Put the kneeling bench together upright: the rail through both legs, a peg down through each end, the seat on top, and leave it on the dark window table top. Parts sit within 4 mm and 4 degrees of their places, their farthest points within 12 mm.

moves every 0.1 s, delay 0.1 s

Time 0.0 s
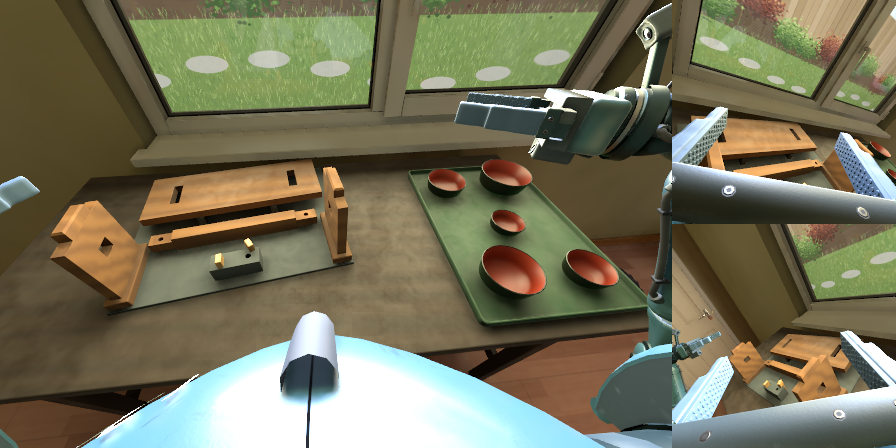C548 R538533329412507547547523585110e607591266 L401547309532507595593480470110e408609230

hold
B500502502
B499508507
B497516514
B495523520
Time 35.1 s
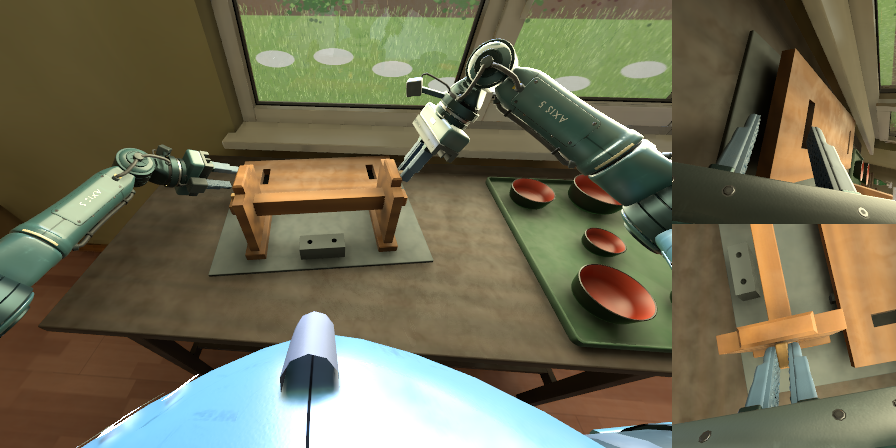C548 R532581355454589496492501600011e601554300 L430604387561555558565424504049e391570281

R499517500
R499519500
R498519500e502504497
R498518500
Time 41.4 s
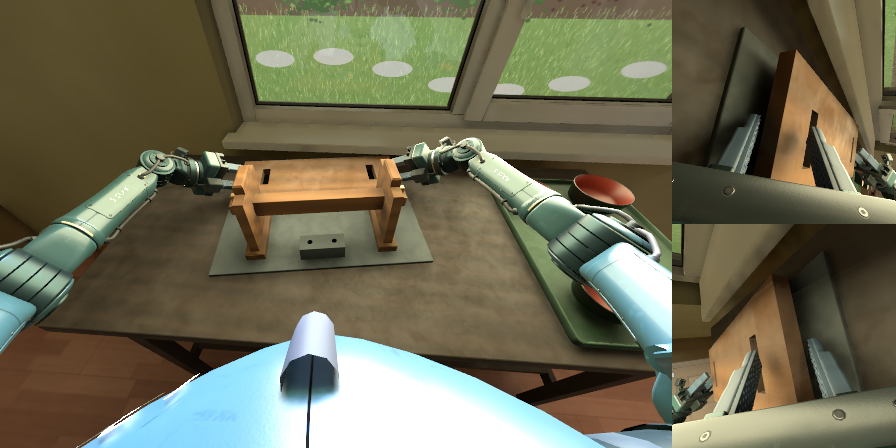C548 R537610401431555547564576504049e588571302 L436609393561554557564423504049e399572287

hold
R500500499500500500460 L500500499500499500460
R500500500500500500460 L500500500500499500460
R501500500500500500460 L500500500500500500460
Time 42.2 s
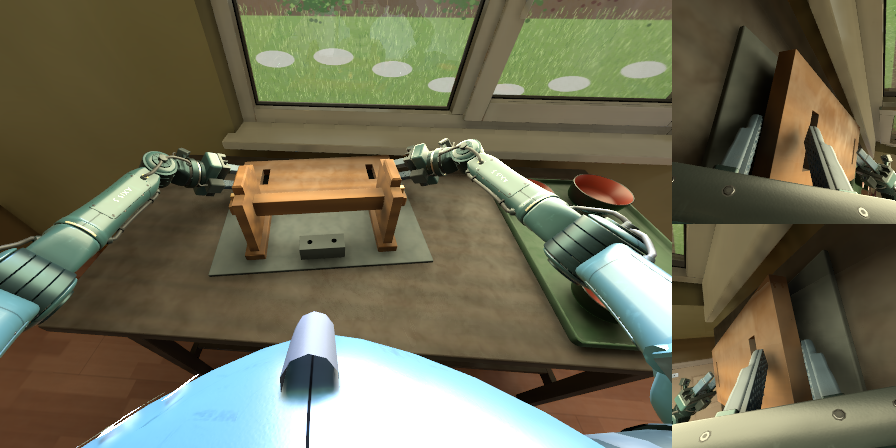C548 R536610401430554547562578504036e588572302 L436610393561554558564423505037e399572287

hold
hold
hold
hold
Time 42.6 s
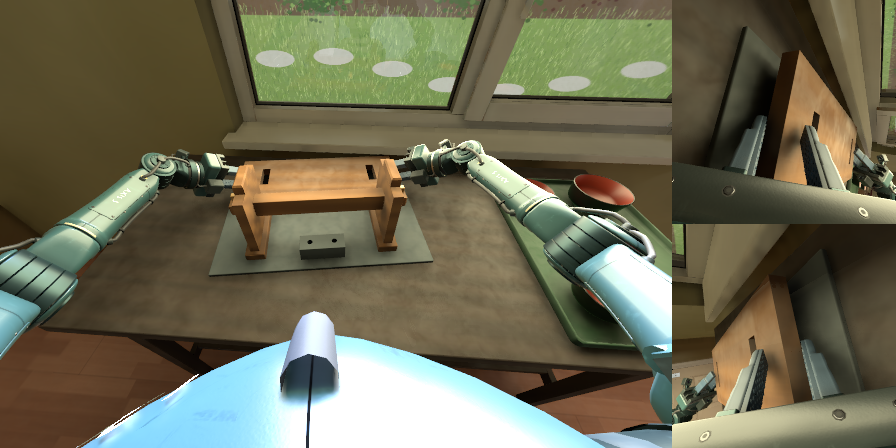C548 R536611401430553547562578504035e588572301 L436609393562553558562422505036e400572287

hold
R499493501 L502492500
R499484501 L502484501
R499468501 L501468501
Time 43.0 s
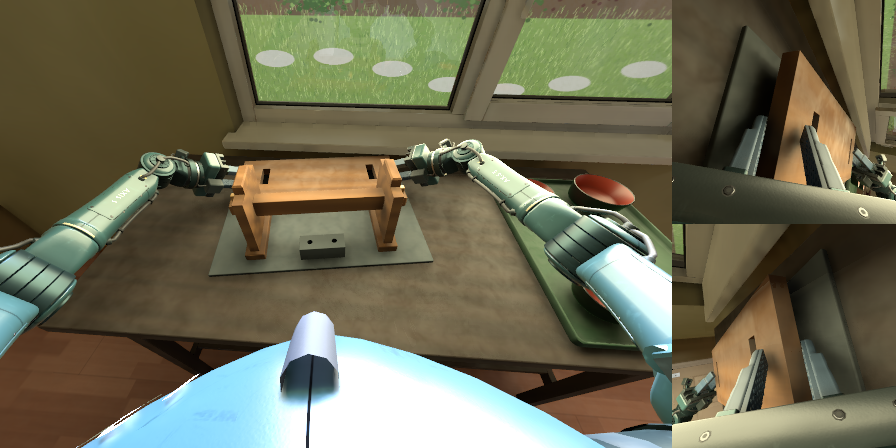C548 R536608401430554547562578503036e589571301 L436607393562553558562422506036e399571286

R499456500 L501457500
R499447500 L501447500
R499444500 L502444500
R499442500 L501442500
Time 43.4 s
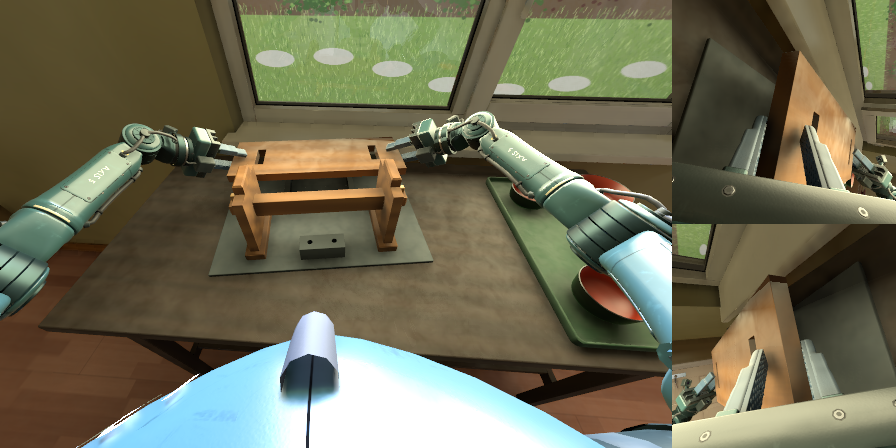C548 R536589401430554547562578503036e593563302 L436588393562553558562422506036e394563287

R499443498 L501443499
R499449493 L502448494
R500457486 L502457487
R501472473 L503472474
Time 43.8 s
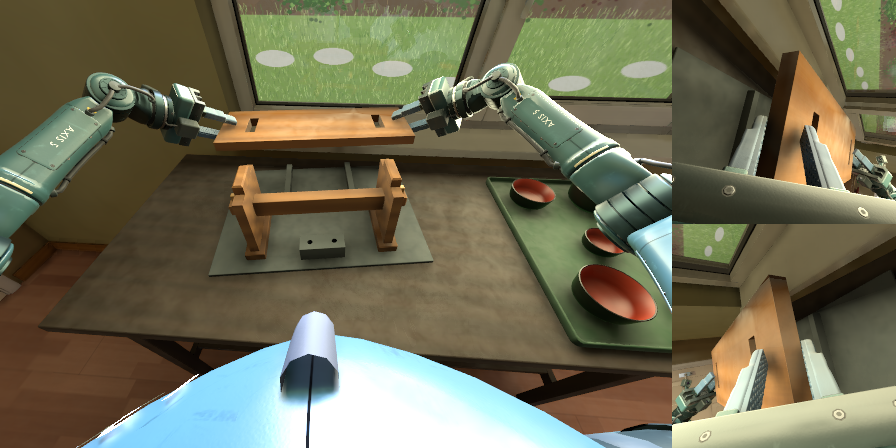C548 R537569398430554547562578503036e598554302 L436568391562553558562422506035e390555287

R502486461 L504486461
R502498453 L505497452e468496464
R503501449 L505500449
R503503447 L505502447
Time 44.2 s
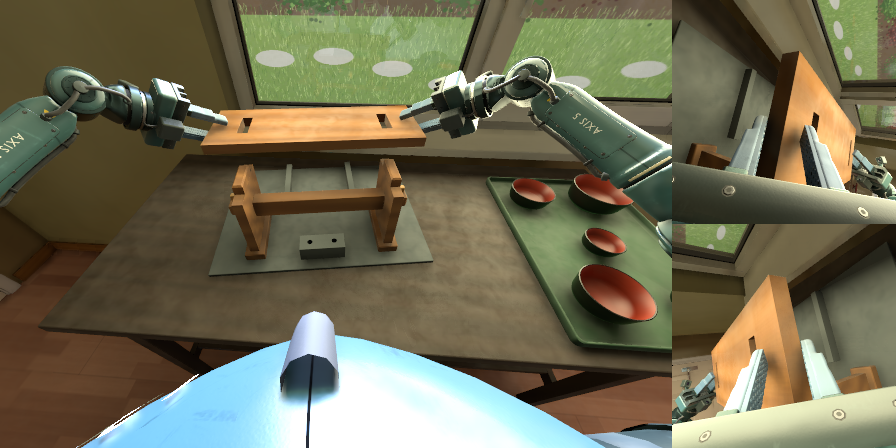C548 R538567380430554548562578503035e612554290 L438566373562553558562422506035e378554272

R503504448 L505503448
R502504452501498497500 L505504452501501503500
R502503459 L504503459
R501502471 L503501471
